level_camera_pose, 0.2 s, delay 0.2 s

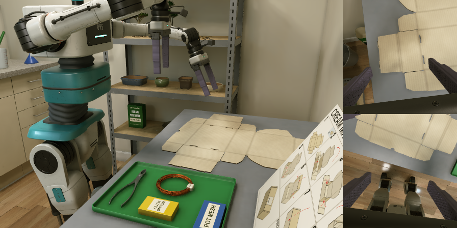R -38 178 1084, 0 100 0, -20 0 -98, 128. L 178 313 1267, 37 91 -17, -38 -2 -92, 128. Base. Camera 454, 0 32 95, 100 1 0
R490545521500600500480500402128 L544578567537591483462498408128 B500500500

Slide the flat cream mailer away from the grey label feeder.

R491545521 L545577565539591483460500408128
